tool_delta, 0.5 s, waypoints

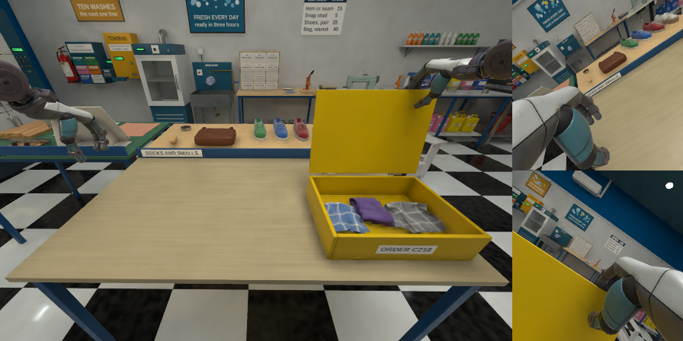R 550 134 699, 1 86 52, -1 -52 86, 35, tips 22 30 153, 34 86 155, 9 85 154. L -522 266 554, 1 100 0, 0 0 -100, 60, tips 21 -18 153, 34 -98 154, 9 -98 154. Base. Head 0 32. Camera 519, 0 52 85, 100 0 0

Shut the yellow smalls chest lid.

R500432457496501500479t501514497i499491498m500494498 L500500500500500500501t500500500i500500500m500500500 B500500500 E500500
